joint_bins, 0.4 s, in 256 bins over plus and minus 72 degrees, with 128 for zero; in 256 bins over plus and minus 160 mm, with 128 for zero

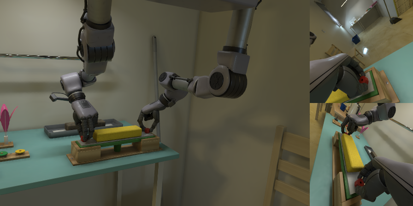R joints -6 -7 94 25 -62 -58, 416 -144 91, 8 2 -100, 67 74 6, 16, tips 15 32 123, 22 64 125, 5 62 125, -12 41 57, -28 40 51. L joints 34 -12 35 7 -107 -160, 418 138 92, -5 -8 -100, 98 20 -7, 17, tips 16 -31 124, 22 -63 126, 5 -62 125, -12 -42 56, -28 -39 51. Torso joints 631. Base. Camera -503 423 431, 82 -53 -20, -53 -85 7

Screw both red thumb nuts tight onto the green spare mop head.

125 124 129 118 136 141 4 127 123 132 128 130 130 128 131 130 128 129 127 128 128 128 132 126 117 120 131 118 4 128 129 128 128 127 128 128 127 128 128 127 128 128 128 128 128 128 128 128
